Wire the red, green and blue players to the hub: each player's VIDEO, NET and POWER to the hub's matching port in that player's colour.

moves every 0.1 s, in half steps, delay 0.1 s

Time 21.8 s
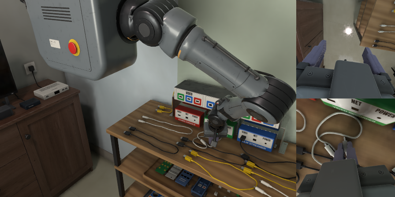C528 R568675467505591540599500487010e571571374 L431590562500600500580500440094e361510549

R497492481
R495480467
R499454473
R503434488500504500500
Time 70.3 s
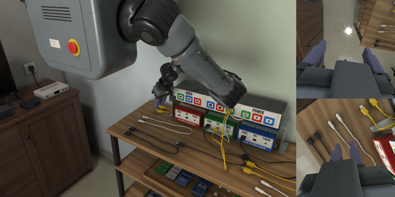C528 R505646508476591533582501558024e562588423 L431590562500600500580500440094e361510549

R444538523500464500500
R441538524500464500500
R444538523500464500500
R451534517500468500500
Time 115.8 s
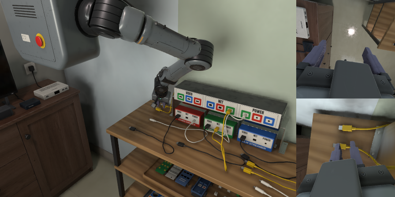C528 R512667544500586551596515475024e544566452 L397590587500600500580500440094e327510574

R498494504481474498500e499474541
R498494504481474498500
R501494503481474498500
R501494503482474496500
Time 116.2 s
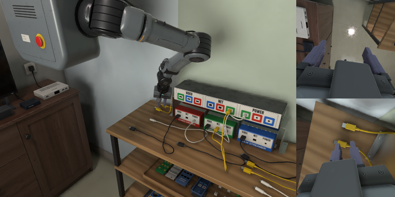C528 R512666545492593537599511493024e544561460 L397590587500600500580500440094e327510574

R501494503483474494500
R501494503482472492500
R501494503482472492500
R501494503482472492500
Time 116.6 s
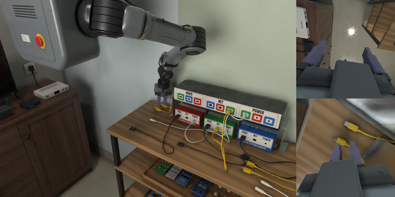C528 R512665546490597522599507512024e541557470 L397590587500600500580500440094e327510574

R503494503484472491500
R505492504485472489500
R505492502485472489500e472478549
R503494503487478490500
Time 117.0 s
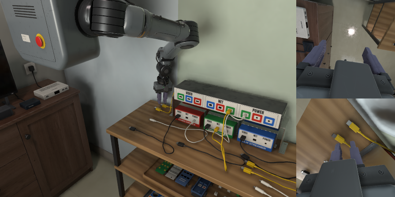C528 R513663546494599509594503533024e536553480 L397590587500600500580500440094e327510574

R503496503493484492500
R500498500495492496500
hold
hold
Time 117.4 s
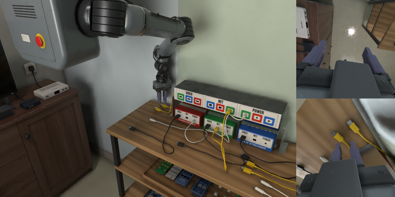C528 R513662547498600503591500542024e532551486 L397590587500600500580500440094e327510574

hold
hold
hold
R501502498
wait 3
R493510501500490500510
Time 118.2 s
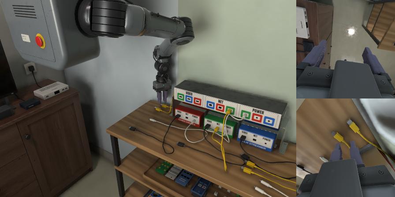C528 R514663546498600503591500542024e531551486 L397590587500600500580500440094e327510574

R487520501498482499500
R480526500499480497500
R482528501499480497500
R485532500496480498500
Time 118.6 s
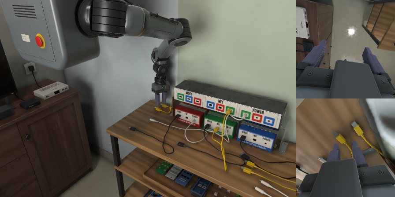C528 R512666546499600502587500549033e529553488 L397590587500600500580500440094e327510574

R487536501498482499500
R491534500
R498530499501498498484
R500520500500508500500
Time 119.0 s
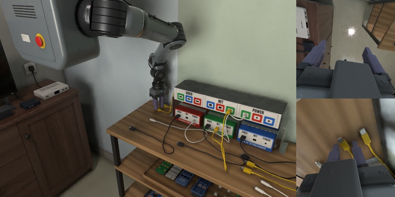C528 R508674547499600501579500561034e524557491 L397590587500600500580500440094e327510574

R496510500504516502500
R495502498507524503500
R495500496512530508500
R494498499517530510500e540502461
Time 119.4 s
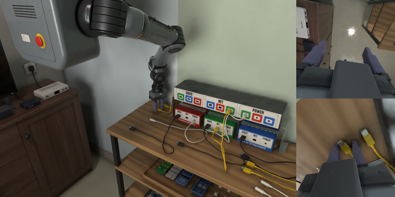C528 R508677546499600503585499552026e524560489 L397590587500600500580500440094e327510574

R494498499522528510500
R494496499524524511500
R496496498525524509500
R496496500527522508500
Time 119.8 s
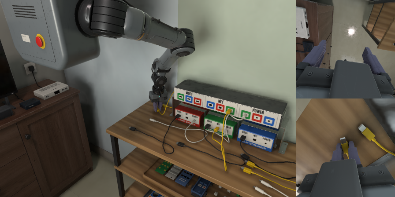C528 R506676546494598519595500533018e533561479 L397590587500600500580500440094e326510574

R496498500530520507500
R496498500532514508500
R497496501532510508500
R499498502526506505500
